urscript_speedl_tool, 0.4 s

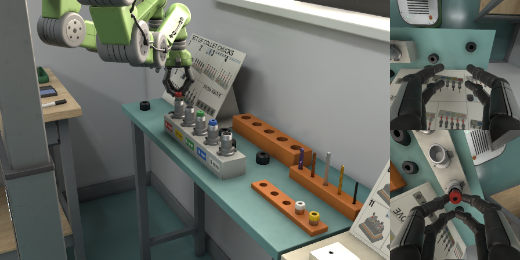R -62 507 1537, 0 100 0, -100 0 -8, 17, tips 18 -15 146, 18 18 146, -18 5 145, -18 -5 145. L -142 468 1719, 1 100 0, -45 0 89, 42, tips 18 29 146, 18 -29 147, -18 -29 146, -18 29 146. Base. Camera 655, 0 39 92, 100 1 0

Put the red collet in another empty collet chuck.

speedl(in_tool([0.002, 0.001, 0.032, 0.00, 0.00, 0.00]), a=5) # right
rq_move(249) # right
set_thumb([0.000, 0.000, 0.000]) # right
set_index([0.000, 0.000, 0.000]) # right
set_middle([0.000, 0.000, 0.000]) # right
set_ring([0.000, 0.000, 0.000]) # right
speedl(in_tool([0.000, 0.000, 0.000, 0.00, 0.00, 0.00]), a=5) # left
rq_move(171) # left
set_thumb([0.000, 0.000, 0.000]) # left
set_index([0.000, 0.000, 0.000]) # left
set_middle([0.000, 0.000, 0.000]) # left
set_ring([0.000, 0.000, 0.000]) # left
set_base([0.000, 0.000, 0.000])
